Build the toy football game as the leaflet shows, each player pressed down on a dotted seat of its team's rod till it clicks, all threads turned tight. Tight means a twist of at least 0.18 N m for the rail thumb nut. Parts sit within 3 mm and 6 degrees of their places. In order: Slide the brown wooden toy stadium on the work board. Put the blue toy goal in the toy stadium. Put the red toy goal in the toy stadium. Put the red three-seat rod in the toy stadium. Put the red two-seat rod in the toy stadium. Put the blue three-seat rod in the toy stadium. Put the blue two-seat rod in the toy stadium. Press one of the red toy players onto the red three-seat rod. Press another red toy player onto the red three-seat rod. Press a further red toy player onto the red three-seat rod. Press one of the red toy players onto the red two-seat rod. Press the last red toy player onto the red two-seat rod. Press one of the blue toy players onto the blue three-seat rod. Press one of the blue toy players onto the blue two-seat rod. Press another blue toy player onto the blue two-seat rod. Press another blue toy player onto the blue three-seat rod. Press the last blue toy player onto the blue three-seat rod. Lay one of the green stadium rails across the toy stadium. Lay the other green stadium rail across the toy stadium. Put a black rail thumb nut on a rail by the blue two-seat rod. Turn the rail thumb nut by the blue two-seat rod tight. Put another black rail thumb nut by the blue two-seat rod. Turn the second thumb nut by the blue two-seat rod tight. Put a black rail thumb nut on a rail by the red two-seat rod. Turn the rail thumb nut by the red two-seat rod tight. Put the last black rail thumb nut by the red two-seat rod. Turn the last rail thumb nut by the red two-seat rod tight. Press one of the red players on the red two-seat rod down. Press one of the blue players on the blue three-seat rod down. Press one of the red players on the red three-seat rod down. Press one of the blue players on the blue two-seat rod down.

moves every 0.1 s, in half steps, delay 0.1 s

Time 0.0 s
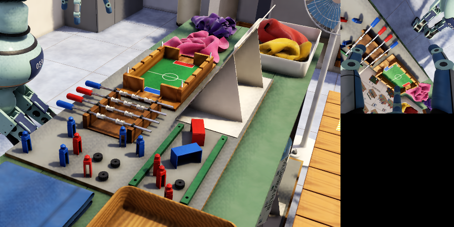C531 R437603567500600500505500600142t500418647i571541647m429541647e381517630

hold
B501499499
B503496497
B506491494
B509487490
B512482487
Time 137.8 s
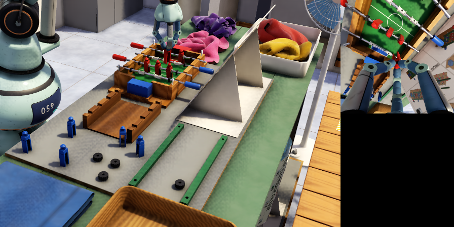C531 R505636591505600496595494469008t500487646i509506646m489506647e433524568

R501504628502462500500
R501506630502464498500
R499512624502470498500
R500522612502474500500
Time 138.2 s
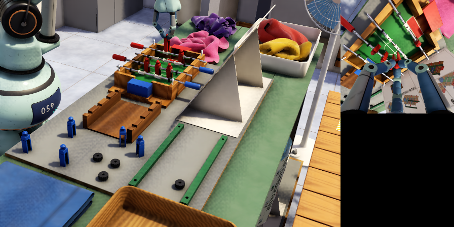C531 R504636618506600498600494497008t500487646i509506646m489506647e438528579

R500534578502482500500
R501540542502490500500
R501526516
Rt499509495i494493496m512491492
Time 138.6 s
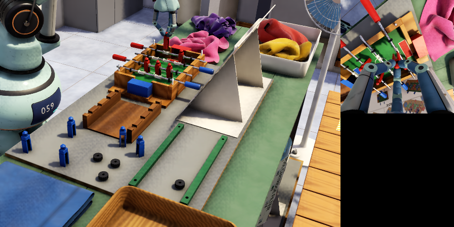C531 R504643636506600499599494511008t500487646i509506646m489506647e443534589

R500502500t499509495
Rt499510495
Rt499510495
hold
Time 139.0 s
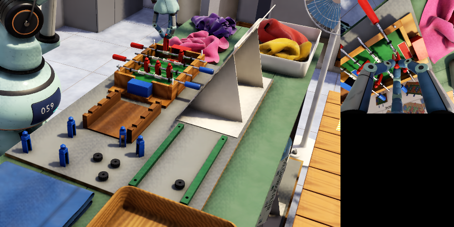C531 R504644637506600500599494511009t500487646i510505646m489505647e443535590

R502500498500498500500
R504504498502494502500
R506510500502494504500
R504516500
R500522500
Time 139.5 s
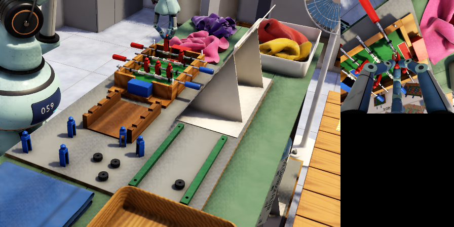C531 R504645636505600501599495514009t500487646i510505646m489505647e444535590

R500528500
R500530500
R500530500
R500526500
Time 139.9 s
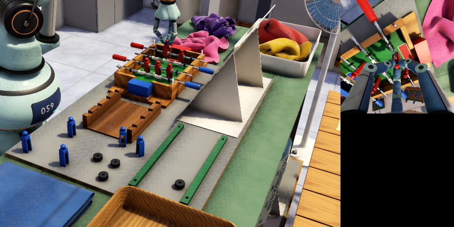C531 R505651636504600501599496514009t500487646i510505646m489505647e446538591

R500524498
R500518498
R500516500
R500512500
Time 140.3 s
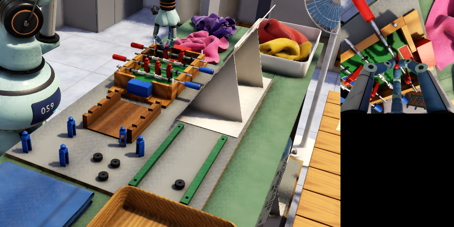C531 R505656636504600501599495514009t500487646i510505646m489505647e448540592

Rt499511495i491493495m514490491
R500506500t499512494i489492494m515490490
R500502502t499513493i488491492m516489489
R500498502t499513493
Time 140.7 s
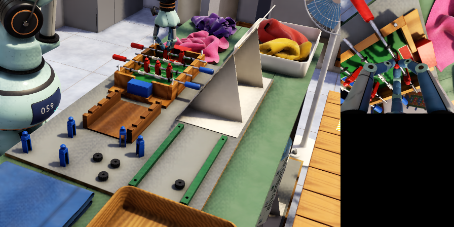C531 R505656636505600501599495514009t500487646i510505646m489505647e448540592

R500494500t499513493
R500494500t499511494i491493494m514490490
Rt499510495i494495496m512491492
Rt499510495
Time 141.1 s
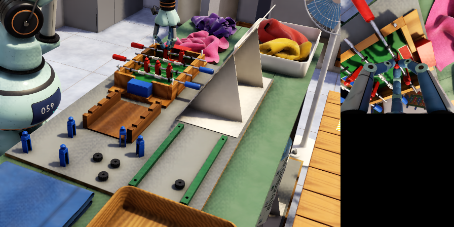C531 R505656636505600501599495514009t500487646i510505646m489505647e448540592

Rt499511495
Rt499511495
R498500500500502500500
R498504500500506500500
R498506502500506500500
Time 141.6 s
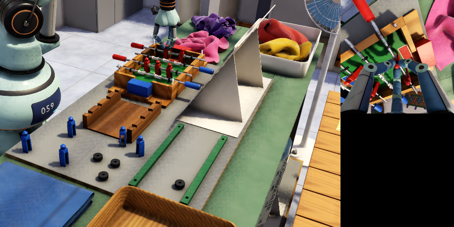C531 R504656636505600501599495514009t500487646i511505646m489505647e448539592

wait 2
Rt499510495
Rt499510495
Rt500505497i496497498m506495496
Rt500501500i499500500m501500500
Rt500498500i502501500m498501500
Rt500496500i504502500m496502500
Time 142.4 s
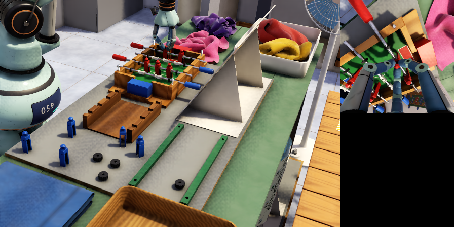C531 R504656637505600500599495511010t500486646i511506647m489506647e448540592

Rt500495500i504502500m496502500
hold
Rt500499500i502501500m498502500
Ri501501500
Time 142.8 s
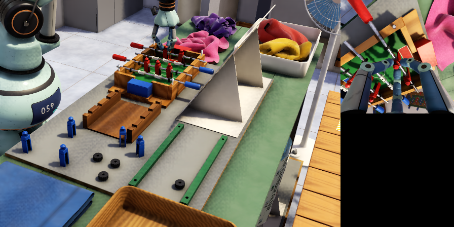C531 R504656637505600500599495511019t500482646i515508647m485508647e448540592

Ri501501500
hold
hold
R498474496t500498500i502501500m498501500
R497452486500502500500
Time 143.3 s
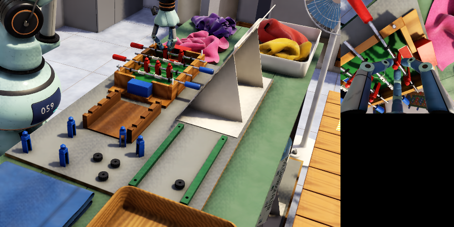C531 R504656636505600500599495511021t500482646i516509647m484510647e448540592

R488458447500508500500i501501500
R481478404500514500500
R474490382500520502500
R473496374500524502500
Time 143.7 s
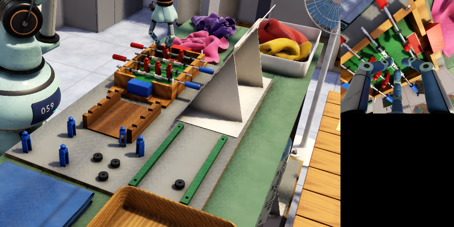C531 R501648622505600501600495504025t500480646i517510647m482510647e443533584

R473498374498526502500
R473500372498528502500
R473500372500532502500
R473500372500534504500
